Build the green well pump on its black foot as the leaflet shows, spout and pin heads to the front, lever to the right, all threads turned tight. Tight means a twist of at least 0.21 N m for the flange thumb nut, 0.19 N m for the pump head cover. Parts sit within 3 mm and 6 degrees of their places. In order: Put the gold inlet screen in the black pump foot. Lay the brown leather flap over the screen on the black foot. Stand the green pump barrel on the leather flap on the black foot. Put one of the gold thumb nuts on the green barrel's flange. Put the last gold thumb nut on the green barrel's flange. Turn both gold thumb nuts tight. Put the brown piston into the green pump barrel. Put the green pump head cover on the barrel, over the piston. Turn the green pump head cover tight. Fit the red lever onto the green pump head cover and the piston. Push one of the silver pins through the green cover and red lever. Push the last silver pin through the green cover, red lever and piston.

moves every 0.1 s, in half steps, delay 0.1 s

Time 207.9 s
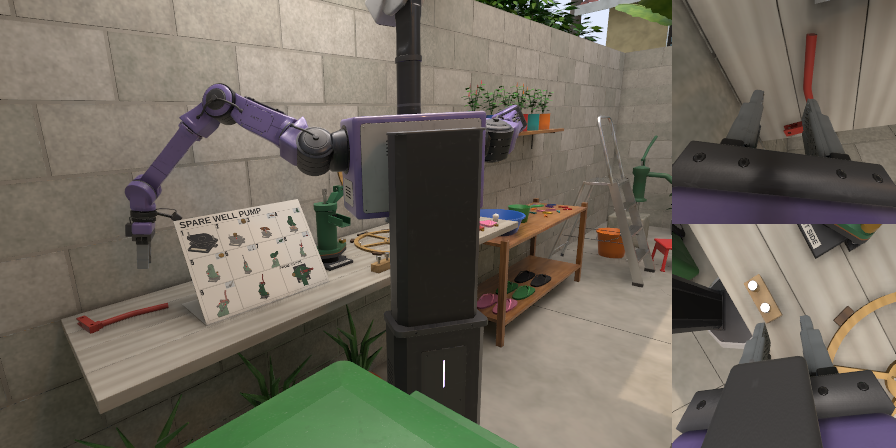C513 R546582589454587481463500593036e645498582 L351590513487599494542500409044e421484521

L440588395498442503500
L457586422499458504500
L473578448499474504500
L484562474500486503500
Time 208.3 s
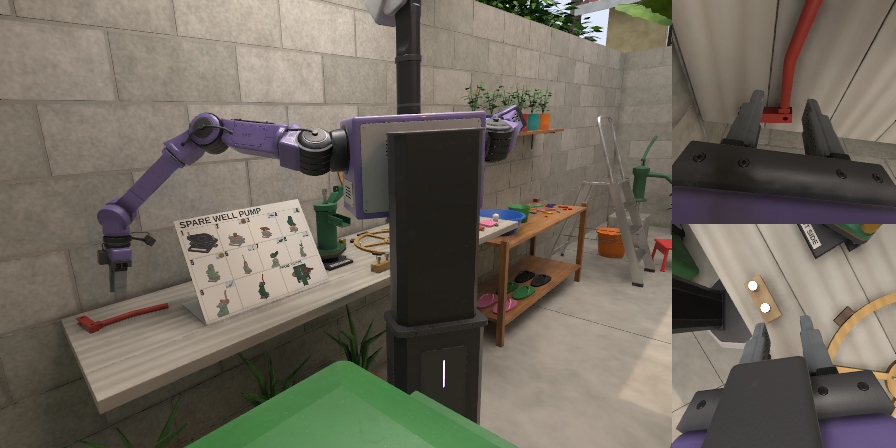C513 R546582589454587481463500593036e645498582 L342604496489599488569499427044e414501513

L493544490
L497526498
hold
hold
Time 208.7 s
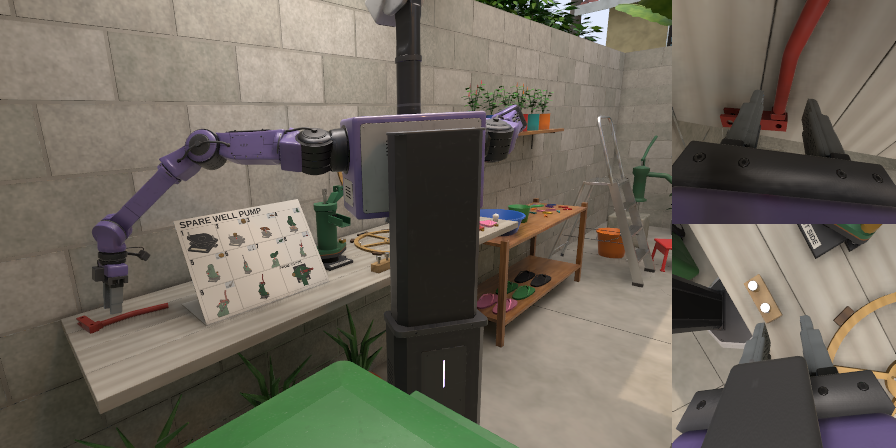C513 R546582589454587481463500593036e645498582 L341611494489599488572500431044e414507511

hold
L500500500
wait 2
L498502499
L497508500499500502500
L496516499
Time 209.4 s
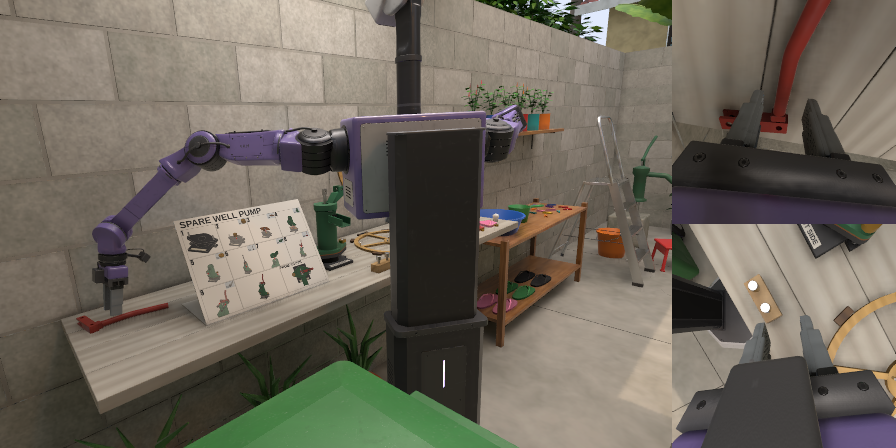C513 R546582589454587481463500593036e645498582 L340612494489599488572500430044e413507510

L496526499
L495534496
L497534498
L497530498
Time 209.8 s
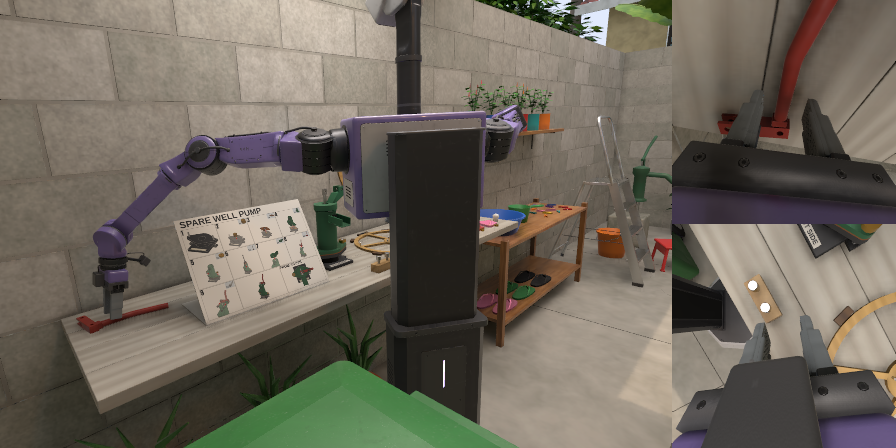C513 R546582589454587481463500593036e645498582 L340616494488599488572500430044e413512509

L498520499
hold
hold
hold
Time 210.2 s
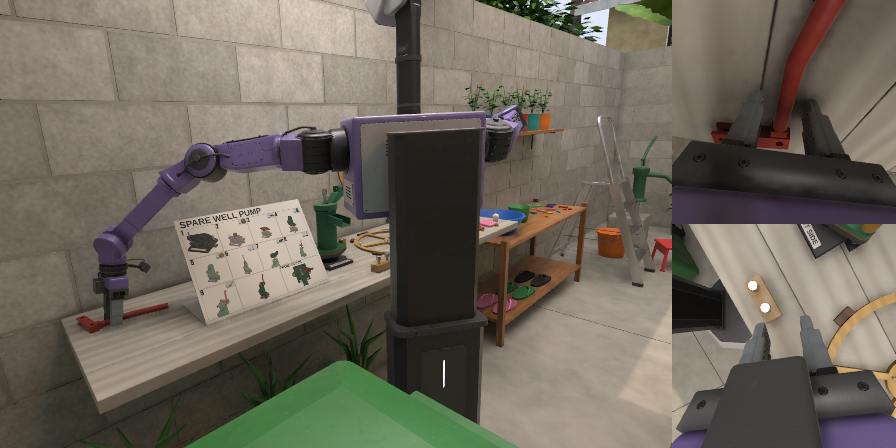C513 R546582589454587481463500593036e645498582 L339619493488598488572500430044e413515508

hold
L500500500500500500460
L502500501500500500460
L502500501500500500467
L502500501
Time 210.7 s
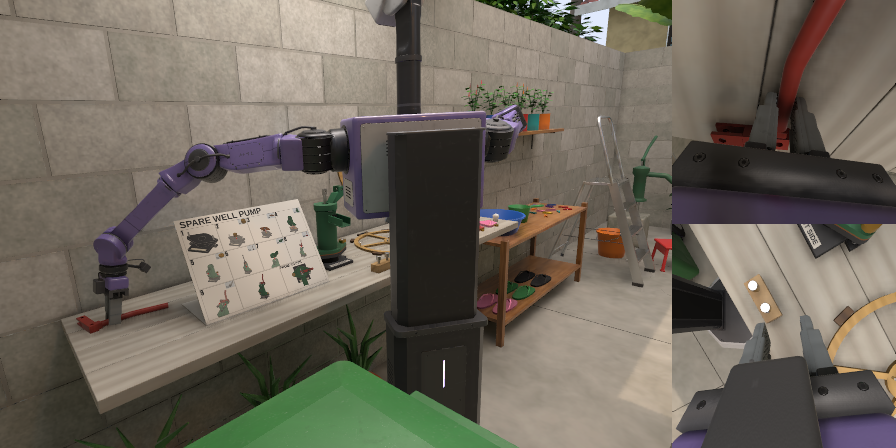C513 R546582589454587481463500593036e645498582 L339619493488598488572500430016e413515508

hold
hold
L500494500
L500484500
L500468500
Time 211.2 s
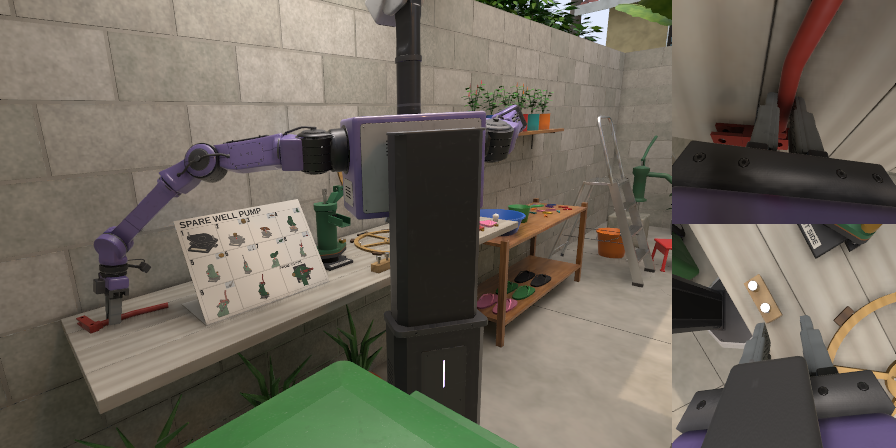C513 R545583589454587481463500593036e645498582 L340619493488599488572500430016e413514508

L502450504
L509428511
L514408522
L522390538
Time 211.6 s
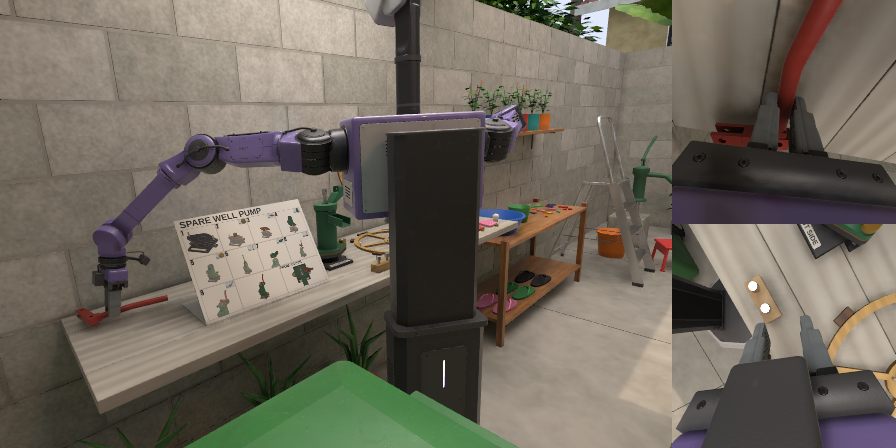C513 R545582589454587481463500593036e645498582 L340610495488599488572500430016e414505512

L531378552
L544370566
L555366574
L563366580
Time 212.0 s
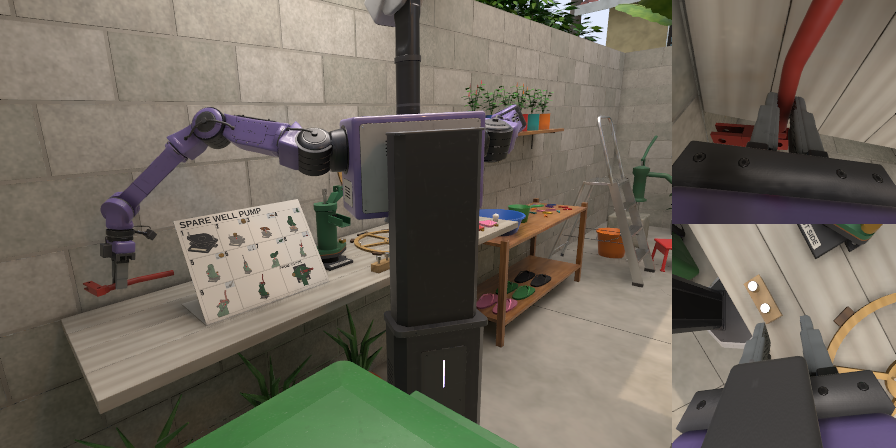C513 R545582589454587481463500593036e645498582 L345594503488599488572500430016e418492519

R503500500 L569368582
L575372584
L580376585500502500500
L587380585502510497500
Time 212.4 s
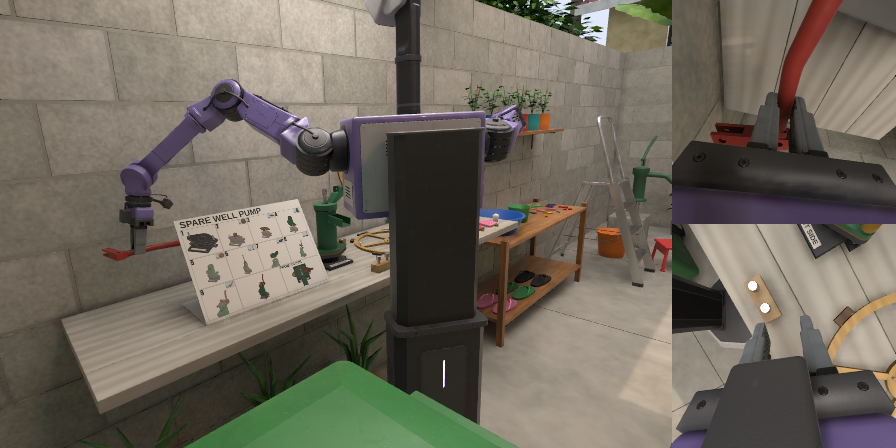C513 R545583589454587481463500593036e645498582 L357572517488598488572500430016e433470531

L593384587505522494500
L600390587509542487500
L606394586511560481500
L613398586514578473500e578426457
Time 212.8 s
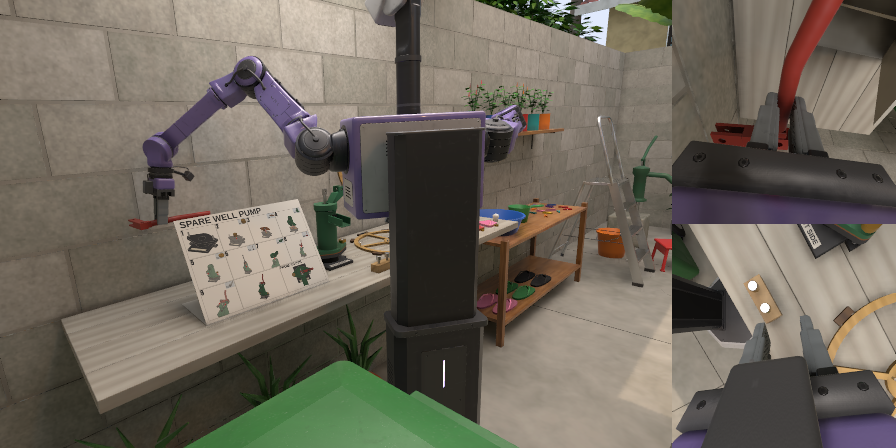C513 R546583590454587481463500593036e645498582 L372555531491599494558500419016e449456532

L618400585515592469500e573440464
L624406585513602465500e569456483
L629410581509608460500e567474506
L635416580503614458500e563484518
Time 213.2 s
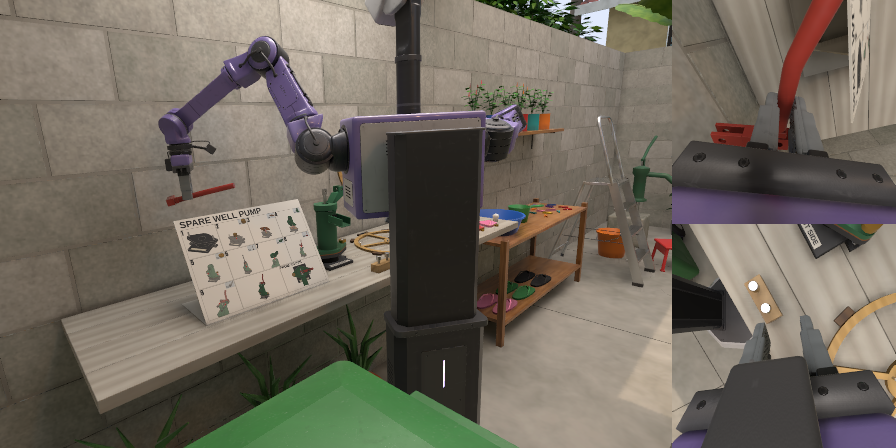C513 R545582589454587481463500593036e645498582 L390540543508600501510501401016e460448528

L638420575497616456500e558492525
L641426572492618457500e554494521
L640430566483618458500
L639436561476618461500
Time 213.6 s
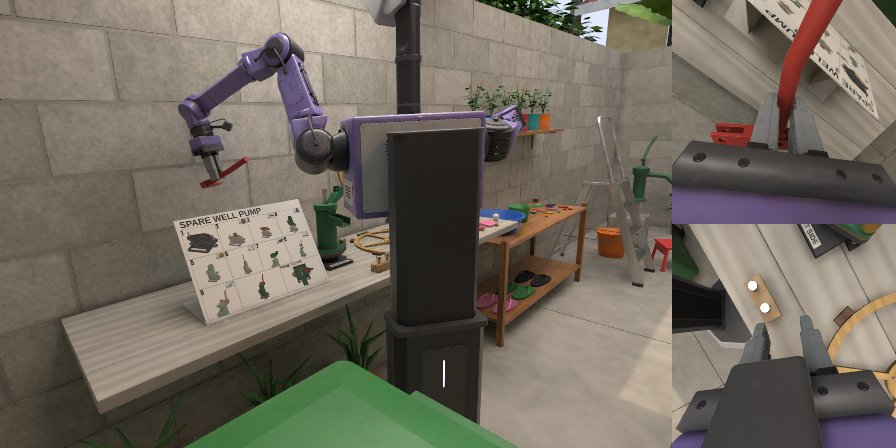C513 R545583589454587481463500593036e645498582 L409529554526596490457502410016e467447530

L637440559471618465500
L634448557465618470500
L629452556462618475500
L626460554458620482500
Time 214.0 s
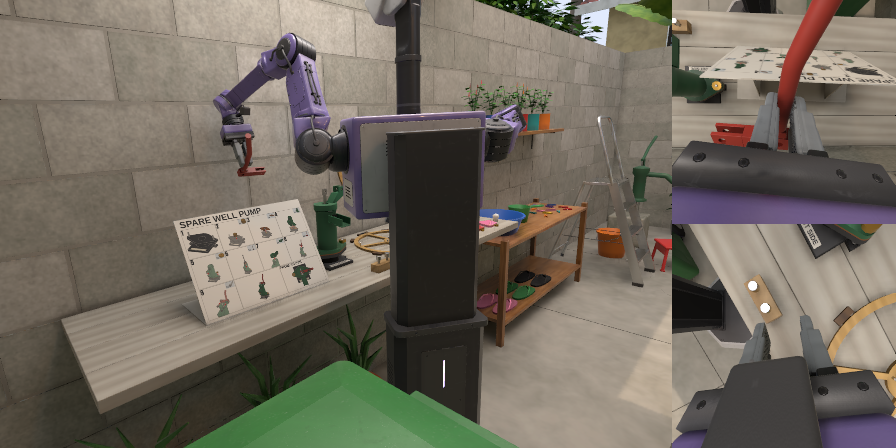C513 R545583589454587481463500593036e645498582 L432519564524586454408504460016e478447534

L622466556457620488500
L619472557454618496500e583514525
L614478557453618503500e565512515
L609484561456616510500e545506506
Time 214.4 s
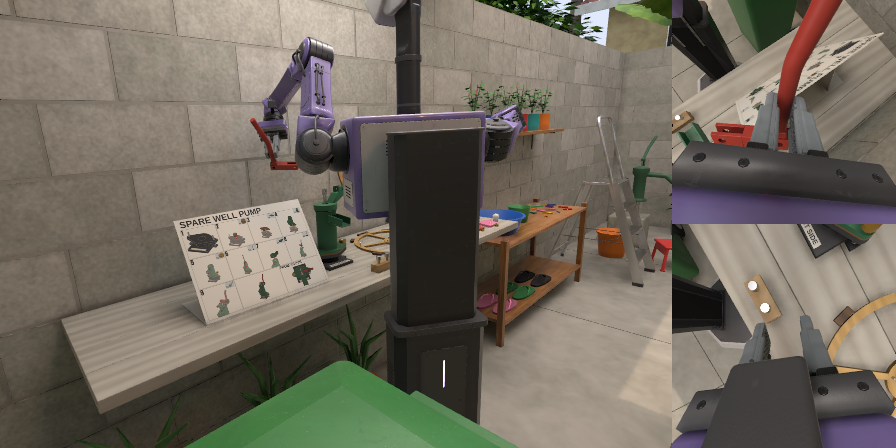C513 R546583590454587481463500593036e645498582 L450514573487570430403505523016e491449539

L605490563458616517500e528504503
L600494567464616523500e526506504
L600500570467616528500e524508508
L598506573474616533500e529510508
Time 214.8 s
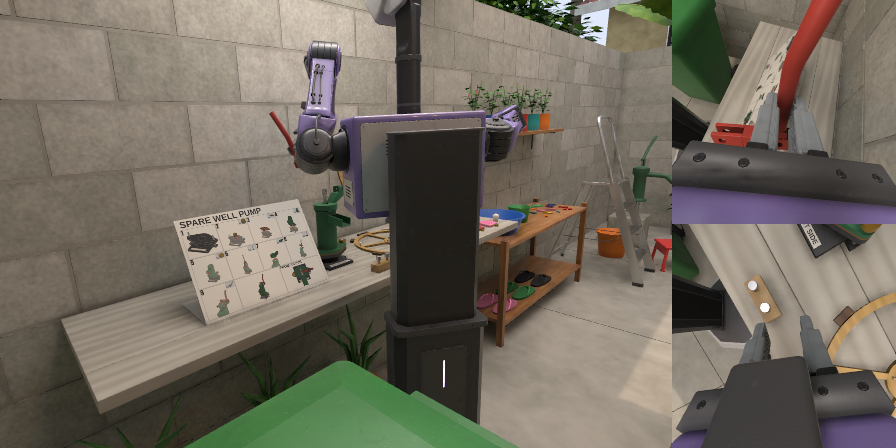C513 R546583589454587481463500593036e645498582 L466513583437551442435506576016e495450539

L600512577479616536500e522512514
L598518580486616539500e504516522
L596524582492618541500e493522530
L596532582500618542500e489526536
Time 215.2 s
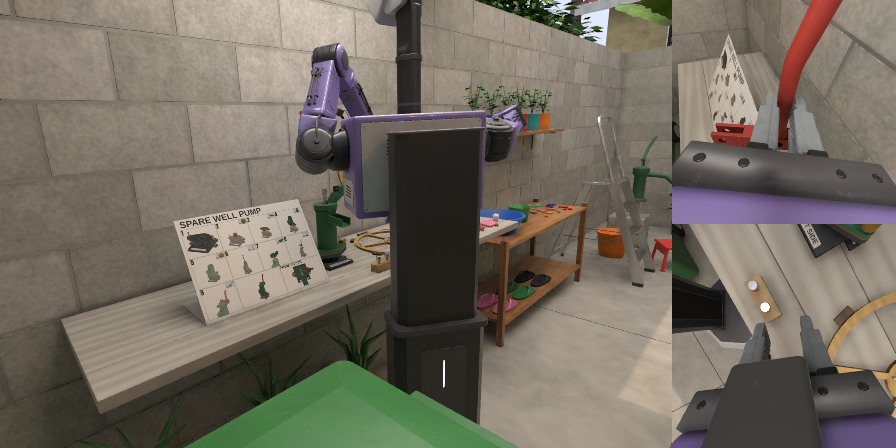C513 R546583589454587481463500593036e645498582 L482516596405529490492507599016e498452542

L598540583505616541500e491532543
L598548580510612537500e495540548
L592554574513604534500e498546550
L578556559513586527500e500546547
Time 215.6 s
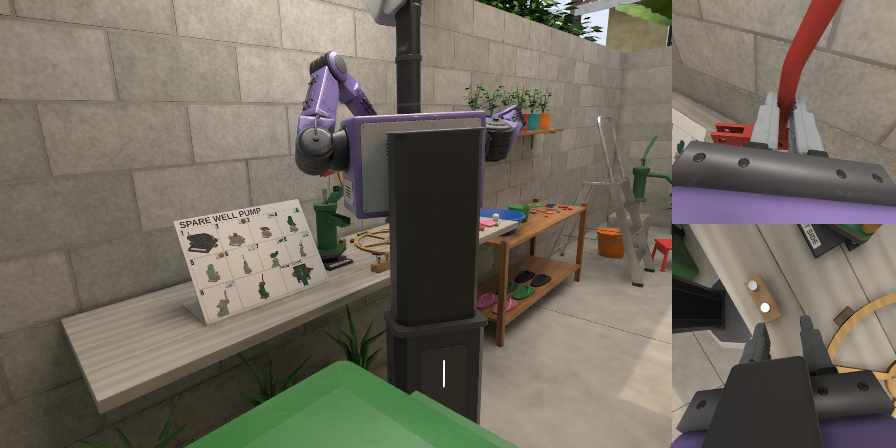C513 R546583589454587481463500593036e645498582 L497522609413507549549508587016e497458549

L560552543512566521500e505544541
L536542526508542513500
L518530513
L505518504
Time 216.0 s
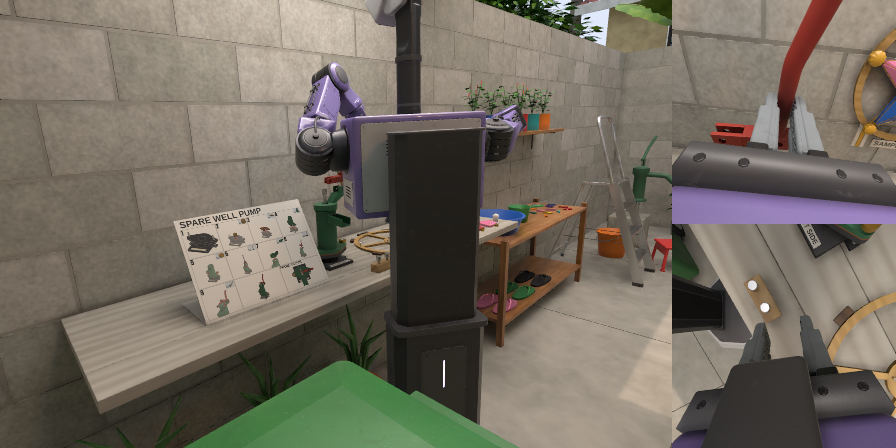C513 R546583590454587481463500593036e645498582 L505530615431497572572509569016e498464555

L500508500
hold
hold
hold
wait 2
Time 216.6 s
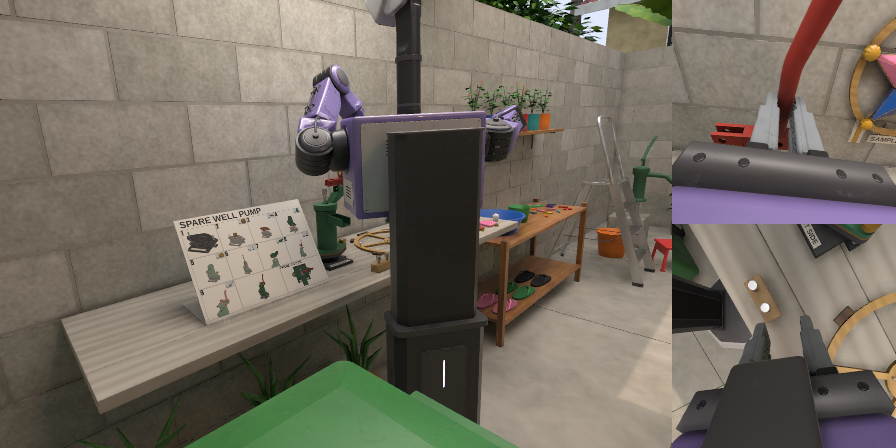C513 R546583590454587481463500593036e645498582 L505531615432497573572509568016e498464555

hold
L498496499
hold
hold
L500498497
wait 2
L501498498502502501500
L502498497
L504500495502502504500
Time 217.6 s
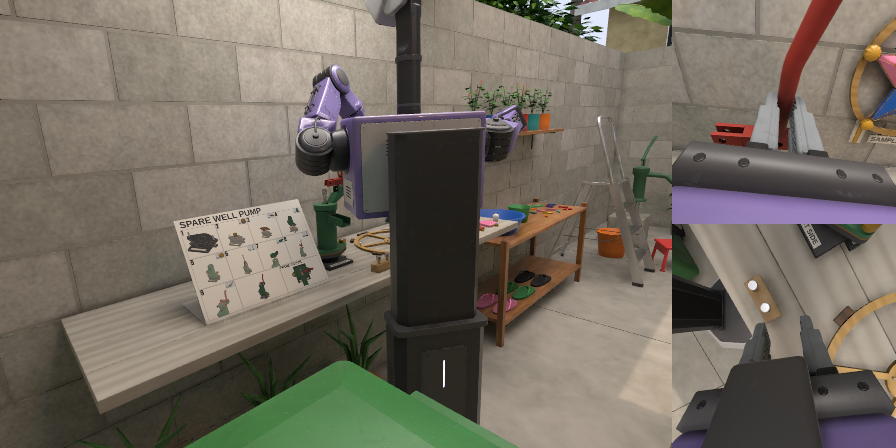C513 R546583590454587481463500593036e645498582 L505531615432497573573509568016e498464555

L505502494
L506504495501500506500
L506506495
L505506496499500502500
